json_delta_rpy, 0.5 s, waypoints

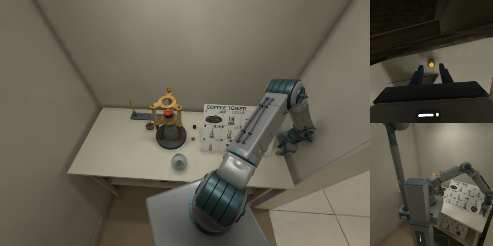R 220 -553 47, 0 1 -100, -86 51 1, 40. Base. Head -19 52. Camera -5 125 861, 58 -21 -79, -33 -94 0

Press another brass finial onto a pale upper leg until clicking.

{"arm": {"position": {"x": -0.7, "y": -0.4, "z": -30.7}, "rotation": {"roll": -0.1, "pitch": 0.0, "yaw": 0.0}}}
